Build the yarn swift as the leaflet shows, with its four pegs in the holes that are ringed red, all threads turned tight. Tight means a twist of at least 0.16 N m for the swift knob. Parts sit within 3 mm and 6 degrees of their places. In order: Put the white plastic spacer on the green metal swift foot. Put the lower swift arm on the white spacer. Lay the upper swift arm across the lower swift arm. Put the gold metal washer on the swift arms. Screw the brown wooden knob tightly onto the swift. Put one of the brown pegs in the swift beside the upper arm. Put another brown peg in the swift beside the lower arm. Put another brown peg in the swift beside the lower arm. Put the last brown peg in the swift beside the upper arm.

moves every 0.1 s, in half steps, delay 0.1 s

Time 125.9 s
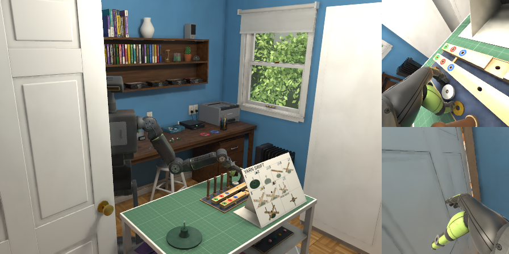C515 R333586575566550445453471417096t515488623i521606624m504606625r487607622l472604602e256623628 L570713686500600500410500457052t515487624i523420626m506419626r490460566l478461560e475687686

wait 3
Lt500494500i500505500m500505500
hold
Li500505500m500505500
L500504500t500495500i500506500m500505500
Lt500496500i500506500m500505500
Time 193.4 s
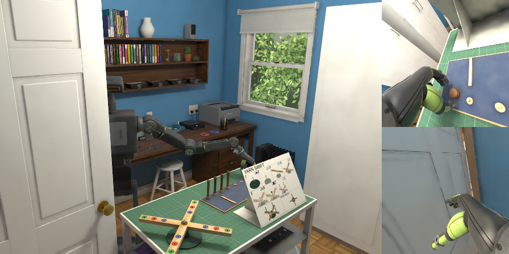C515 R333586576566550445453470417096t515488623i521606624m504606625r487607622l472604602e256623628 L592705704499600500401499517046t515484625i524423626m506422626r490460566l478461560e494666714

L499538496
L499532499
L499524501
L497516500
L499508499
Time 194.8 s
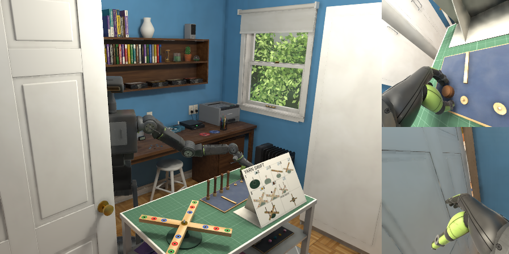C515 R333586576566550445453470417096t515488623i521606624m504606625r487607622l472604602e256623628 L592713703501600500401501516046t515484625i524423626m506422626r490460566l478461560e493668713

hold
Lt500493500i500506500m500506500
hold
Li500506500m500506500
Lt500495500i500506500m500506500
Lt500495500i500506500m500506500
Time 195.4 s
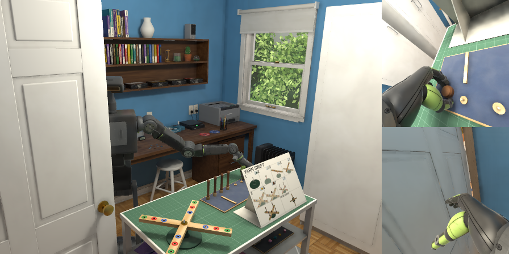C515 R333586575566550445453470417096t515488623i521606624m504606625r487607622l472604602e256623628 L592713703500600500401500516034t515478625i524429626m506429626r490460566l478461560e493668713

Lt500495500i500506500m500506500
Lt500498499i500502499m500502499
Lt501490497i499505498m500505497r500500499l501500499
Lt502481494i499508497m500508496r500500497l501500497
Lt502475492i498511497m499511496
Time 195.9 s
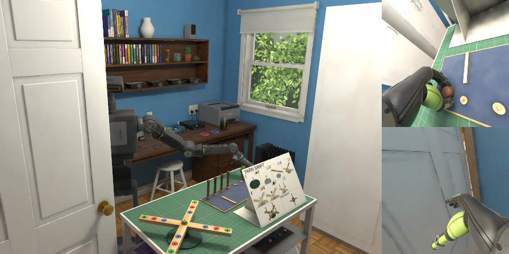C515 R333586575566550445453470417096t515488623i521606624m504606625r487607622l472604602e256623628 L592713703501600500401501516028t515476625i524433625m506432625r490460566l478461560e493668713

Lt502476493r500500497
Lt502477493r500500497l501500498
L499488499i499512497m500511496l501500498
L499466499r500500497l500500498
L490456479500502500500r500500497l500500498
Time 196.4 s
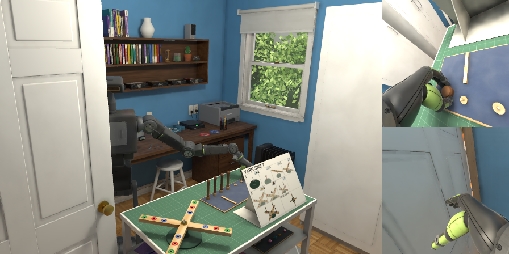C515 R333586575566550445453470417096t515488623i521606624m504606625r487607622l472604602e256623628 L592711703500600500401500516026t515474624i524433625m506433625r490460561l479461555e493668713

L475464445
L462478418501504501500r500499497l500499498
L455484406500504500500
L454488401500504500500
L454490401499504501500r500499499l500499498
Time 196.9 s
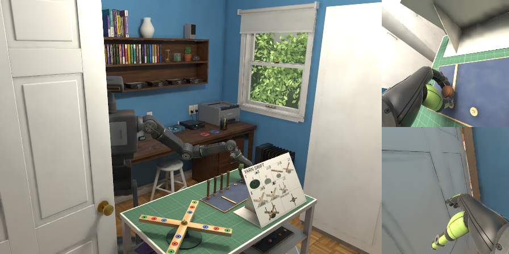C515 R333586575566550445453470417096t515488623i521606624m504606625r487607622l472604602e256623628 L585704688501600500402501518026t515474624i524434625m506433625r490459558l479460553e489673711

L455488403499506501500
L455488403
L454488401500504500500r499499499
L454488401499504501500
L454488404499506501500
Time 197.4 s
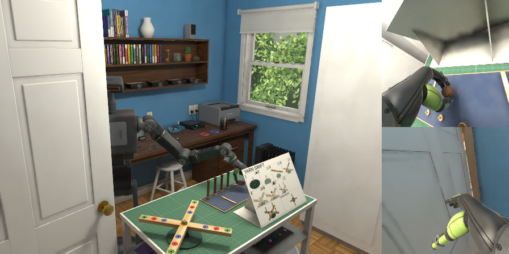C515 R333586575566550445453470417096t515488623i521606624m504606625r487607622l472604602e256623628 L572700659501600500403501523026t515474624i524434625m506433625r490458556l478459551e486679700

L454488404
L450490406500504500500
L448490407500506500500
L445488407
L442488410499504501500
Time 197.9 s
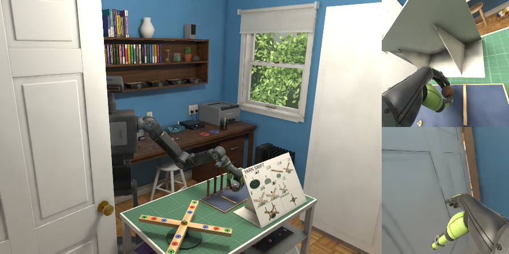C515 R333586575566550445453470417096t515488623i521606624m504606625r487607622l472604602e256623628 L560697635501600500404501526026t515474624i524434625m506433625r490458556l478459551e485680691

L441488412499506501500
L438488414
L437488416500504500500
L433488417500504500500
L431488419499506501500
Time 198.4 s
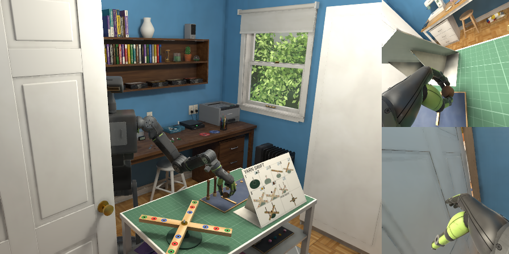C515 R333586575566550445453471417096t515488623i521606624m504606625r487607622l472604602e256623628 L544693611500600500405500530026t515474624i524434625m506433625r490458556l478459551e482681676

L430488420499506501500
L430488423500504500500
L427488423500504500500
L426490424500504500500e477484441
L426490424500504500500
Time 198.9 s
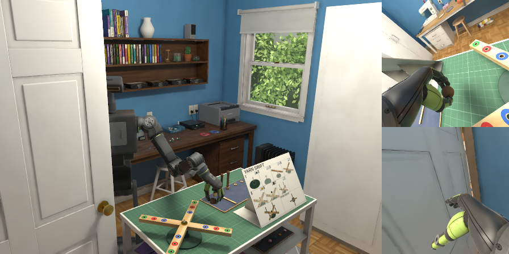C515 R333586575566550445453471417096t515488623i521606624m504606625r487607622l472604602e256623628 L525690589500600500406500534026t515474624i524434625m506433625r490458556l478459551e476679660

L426488424499504501500
L427488423499504501500
L427488423500506500500
L427488426
L431490430499504501500
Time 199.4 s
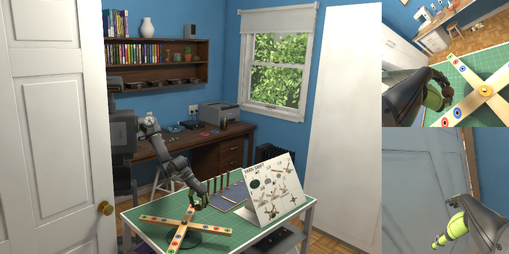C515 R333587575566550445453471417096t515488623i521606624m504606625r487607622l472604602e256623628 L503686566500600500408500538026t515474624i524434625m506433625r490458556l478459551e464673641

L440492438499504501500
L456498457
L479510479499502499500
L494516494
L501512501
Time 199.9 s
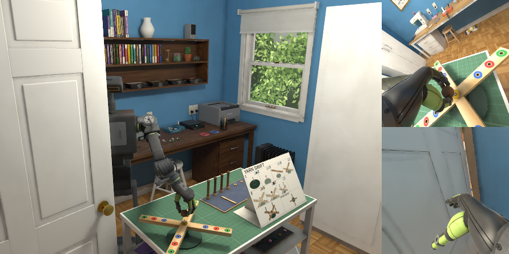C515 R332587575566550445453471417096t515488623i521606624m504606625r487607622l472604602e256623628 L491685553500600500408500540026t515474624i524434625m506433625r490458556l478459551e459668634

hold
L501502504
hold
hold
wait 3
L504502504
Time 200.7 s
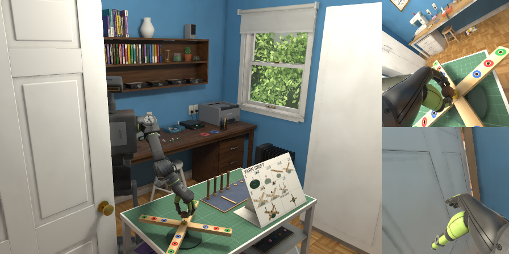C515 R332587575566550445453471417096t515488623i521606624m504606625r487607622l472604602e256623628 L491686553500600500409500540026t515474624i524434625m506433625r490458556l478459551e458669635

hold
hold
hold
L501510504t503478493i498512496r500499500
L501520504500498500500
L503520503501498499500
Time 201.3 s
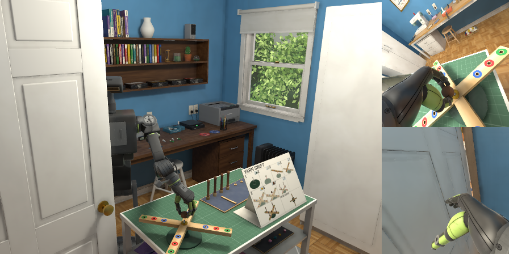C515 R332586575567550445453471417096t515488623i521606624m504606625r487607622l472604602e256623628 L491688554500600500409500540026t515474624i524434625m506433625r490458556l478459551e458670635

L501512501
L501506501
hold
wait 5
L501504501
L499506501
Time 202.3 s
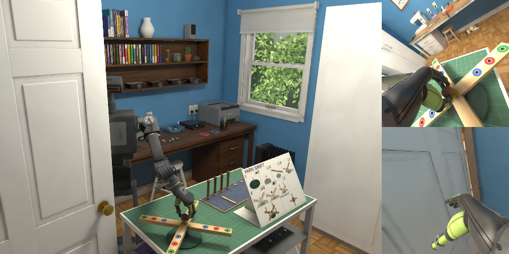C515 R332586575566550445453471417096t515488623i521606624m504606625r487607622l472604602e256623628 L492690554501600500408500540026t515474624i524434625m506433625r490457556l478459551e458670635

L499508501
L499506501
L501506501499500501500
L503504500
L506504503
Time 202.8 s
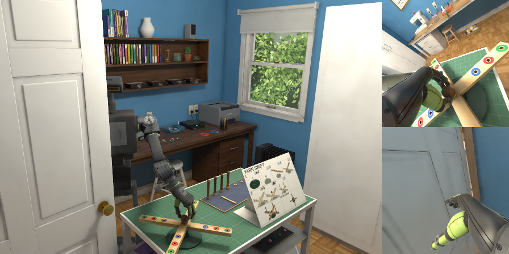C515 R332587575566550445453471417096t515488623i521606624m504606625r487607622l472604602e256623628 L491691553500600500408500540026t515474624i524434625m506433625r490457556l478459551e458670635

L506502506
L501502507
L497504506
L497506503
L500508500
